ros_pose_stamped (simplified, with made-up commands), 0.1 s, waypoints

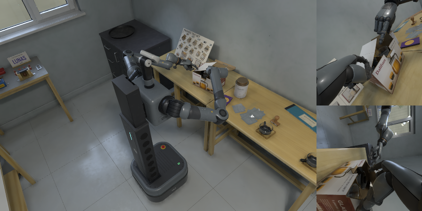R 638 6 934, 60 34 -73, -30 93 19, 71, tips 17 -13 122, 29 106 123, 6 44 75, -13 40 67. L 582 201 892, 27 -15 -95, -84 45 -31, 0, tips 35 -77 95, 30 -111 120, 6 -40 65, -13 -37 59. Base. Camera -490 -1003 2055, 36 62 -69, 80 -59 -11
right_pose: {position: {x: 0.6378, y: 0.0057, z: 0.9340}, orientation: {x: -0.110, y: 0.922, z: 0.143, w: 0.342}}
right_gripper: {position: 0.0711}
right_thumb: {thumb_x: 0.0169, thumb_y: -0.0129, thumb_z: 0.1219}
right_index: {index_x: 0.0290, index_y: 0.1058, index_z: 0.1234}
right_middle: {middle_x: 0.0056, middle_y: 0.0436, middle_z: 0.0746}
right_ring: {ring_x: -0.0131, ring_y: 0.0401, ring_z: 0.0667}
left_pose: {position: {x: 0.5825, y: 0.2011, z: 0.8923}, orientation: {x: -0.505, y: 0.848, z: -0.136, w: 0.078}}
left_gripper: {position: 0.0000}
left_thumb: {thumb_x: 0.0350, thumb_y: -0.0769, thumb_z: 0.0945}
left_index: {index_x: 0.0296, index_y: -0.1106, index_z: 0.1200}
left_middle: {middle_x: 0.0056, middle_y: -0.0401, middle_z: 0.0646}
left_ring: {ring_x: -0.0130, ring_y: -0.0373, ring_z: 0.0591}
base: {forward: 0.0000, left: 0.0000, turn_left: 0.000}

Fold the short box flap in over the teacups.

right_pose: {position: {x: 0.6406, y: 0.0522, z: 0.9179}, orientation: {x: -0.094, y: 0.931, z: 0.110, w: 0.334}}
right_gripper: {position: 0.0706}
right_thumb: {thumb_x: 0.0177, thumb_y: -0.0131, thumb_z: 0.1222}
right_index: {index_x: 0.0287, index_y: 0.1060, index_z: 0.1234}
right_middle: {middle_x: 0.0056, middle_y: 0.0434, middle_z: 0.0747}
right_ring: {ring_x: -0.0134, ring_y: 0.0411, ring_z: 0.0655}
left_pose: {position: {x: 0.5841, y: 0.1979, z: 0.8849}, orientation: {x: -0.489, y: 0.862, z: -0.117, w: 0.061}}
left_thumb: {thumb_x: 0.0355, thumb_y: -0.0775, thumb_z: 0.0937}
left_index: {index_x: 0.0294, index_y: -0.1103, index_z: 0.1208}
left_middle: {middle_x: 0.0056, middle_y: -0.0402, middle_z: 0.0643}
left_ring: {ring_x: -0.0128, ring_y: -0.0373, ring_z: 0.0590}
